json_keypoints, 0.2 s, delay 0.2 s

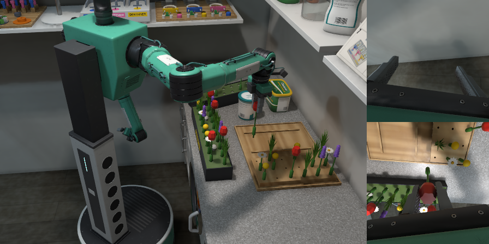R 220 -663 1195, -2 -1 -100, -53 -84 1, 30. L 330 286 587, 24 86 -44, 59 -49 -64, 110. Base. Camera -894 -1175 1939, 65 52 -56, 62 -79 -2
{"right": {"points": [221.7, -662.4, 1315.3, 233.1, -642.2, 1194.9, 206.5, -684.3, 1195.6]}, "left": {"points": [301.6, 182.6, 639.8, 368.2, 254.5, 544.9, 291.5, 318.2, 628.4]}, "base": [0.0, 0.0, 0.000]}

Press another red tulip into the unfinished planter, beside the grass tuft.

{"right": {"points": [283.6, -580.4, 1309.5, 287.7, -572.1, 1189.4, 276.4, -588.8, 1189.6]}, "left": {"points": [301.5, 182.2, 639.8, 368.1, 254.1, 544.9, 291.5, 317.8, 628.3]}}
